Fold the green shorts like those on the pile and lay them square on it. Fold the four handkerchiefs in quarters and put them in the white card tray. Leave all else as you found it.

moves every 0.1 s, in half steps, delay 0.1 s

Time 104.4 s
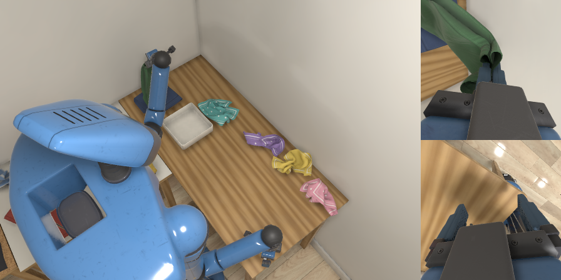C559 R542877339501600500479500402094e469844316 L416814549462567563465426558007e422827455

L521472445504508502500
L518474445504508502500
L515482456504508502500
L511488468
L506494482
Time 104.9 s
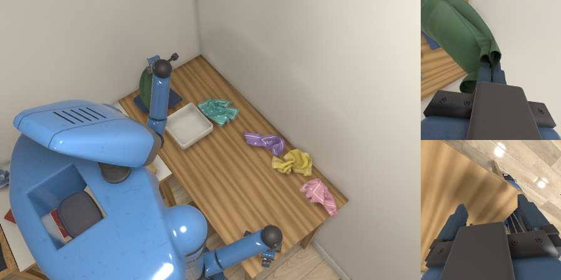C559 R542877339501600500479500402094e469844316 L420808537465564568471424557007e423831449

hold
hold
L498498501501502502500
hold
hold
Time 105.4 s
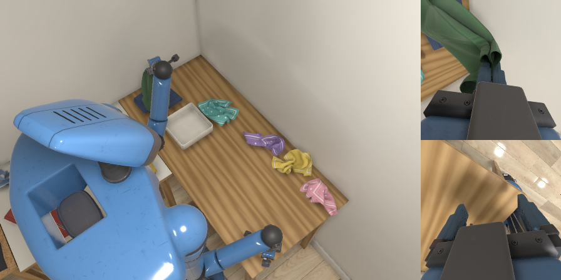C559 R542877339501600500479500402094e469844316 L421808536465564568471423557007e423831448

hold
L499508503499500498500
L497518507
L495528510497500499500
L492534514496500498500
